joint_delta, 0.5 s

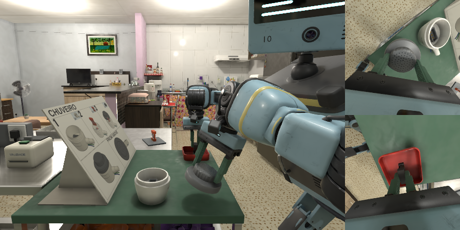R joints 117 66 -84 133 93 -94 -13, 374 -276 56, 0 -1 -100, 98 -17 0, 15. L joints 117 29 -79 123 76 -94 123, 447 60 100, 32 -11 -94, 47 -84 26, 67. Torso joints 390. Base. Camera 636 539 341, -19 -97 -18, -98 19 0

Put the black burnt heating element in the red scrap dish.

R498500499500498502500531 L500500500500500500500490 B500500500
